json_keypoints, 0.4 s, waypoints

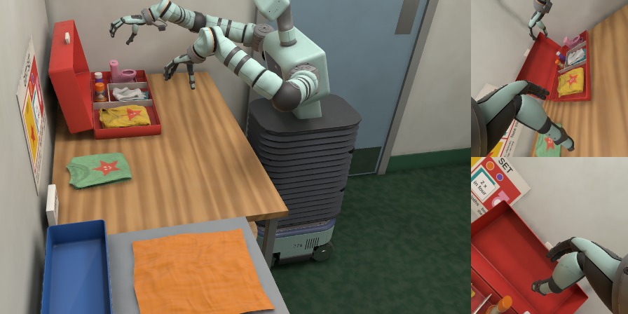R 747 -123 1078, 51 0 -86, 86 7 51, 50, tips 13 8 105, 18 71 105, 3 71 105. L 581 225 1045, 12 0 -99, -70 71 -8, 81, tips 12 11 103, 18 -89 104, 4 -89 106. Base. Camera 836 1610 1671, -27 -79 -55, -96 28 7
{"right": {"points": [685.4, -122.5, 1181.4, 716.6, -125.4, 1060.4, 776.8, -120.6, 1096.1], "thumb": [12.7, 8.2, 104.7], "index": [17.6, 70.8, 105.4], "middle": [3.4, 71.0, 105.3]}, "left": {"points": [566.6, 224.8, 1163.9, 545.4, 260.8, 1040.6, 616.2, 189.7, 1048.8], "thumb": [12.3, 10.5, 103.2], "index": [17.5, -89.0, 104.3], "middle": [3.6, -88.9, 105.6]}, "base": [0.0, 0.0, 0.000]}

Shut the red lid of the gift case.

{"right": {"points": [690.3, -122.3, 1237.5, 721.3, -125.3, 1116.3, 781.7, -120.4, 1152.1], "thumb": [12.8, 7.8, 104.7], "index": [17.6, 71.3, 105.4], "middle": [3.4, 71.5, 105.3]}, "left": {"points": [572.5, 226.0, 1222.4, 549.8, 261.3, 1099.2, 620.5, 190.1, 1106.9], "thumb": [12.4, 10.0, 103.7], "index": [17.9, -88.4, 104.6], "middle": [3.6, -88.9, 105.5]}, "base": [0.2, 0.1, 0.000]}
